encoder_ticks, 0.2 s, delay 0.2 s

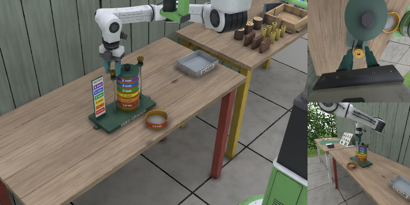R joints 20 69 -85 100 -110 98 143, 716 239 257, 0 0 -100, -92 -40 0, 38. Torso joints 573. Base. Camera -408 1129 1201, 55 -56 -62, -71 -71 1
2281,2838,1083,3181,800,3163,3678,38,573,0,0,2048

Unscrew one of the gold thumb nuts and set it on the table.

2280,2832,1090,3182,796,3169,3747,17,573,0,0,2048
